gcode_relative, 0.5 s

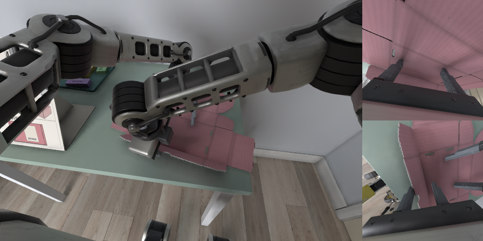R 334 119 55, 28 -4 -96, 95 -13 28, 45. L 454 102 18, -51 -6 -86, 12 -99 0, 95. Base. Head 12 50. Camera 113 16 434, 63 13 -76, 21 -98 0

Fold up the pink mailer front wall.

T1 G91 G1 X32.9 Y-4.6 Z7.5 A-1.9 B-12.4 C0.6 S20.4
T2 G91 G1 X0.0 Y0.0 Z0.0 A0.0 B0.0 C0.0 S95.0
